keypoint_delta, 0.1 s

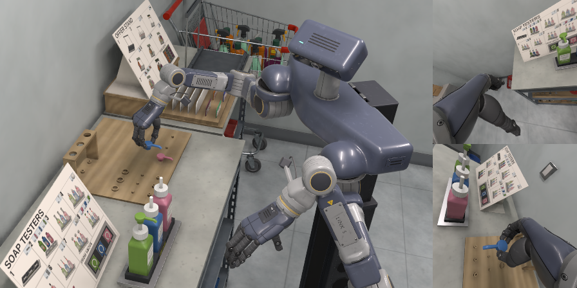R -158 1074 1531, 0 100 1, -73 1 -68, 21, tips 15 28 124, 23 64 125, 6 64 125, -10 43 56, -22 42 51. L 143 905 890, 0 100 0, 96 0 29, 96, tips 15 12 123, 21 -106 124, 4 -106 125, -13 -107 122, -28 -104 102. Base. Camera 1286, 4 57 82, 100 -6 0

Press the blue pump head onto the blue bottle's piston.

R500481441489499490510499509t501519494i499491497m500489496r499499501l500500500 L500500500 B500500500
